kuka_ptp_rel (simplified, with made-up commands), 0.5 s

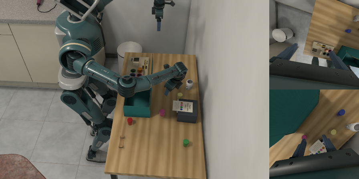R joints 85 35 -90 68 101 -88 -108, 540 -206 160, -17 18 -97, 64 77 3, 55. L joints 102 50 -89 95 99 -99 46, 481 253 297, 0 0 -100, 0 -100 0, 110. Torso joints 417. Base. Camera 407 -1286 1346, -4 67 -74, 100 3 -3

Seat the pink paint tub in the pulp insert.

R: PTP_REL {A1 -6.80, A2 3.56, A3 -1.74, A4 -2.69, A5 -2.10, A6 3.60, A7 -12.78}
L: PTP_REL {A1 -0.40, A2 0.06, A3 -0.21, A4 0.18, A5 -0.30, A6 0.48, A7 0.04}
SET_torso({t1 4.2})
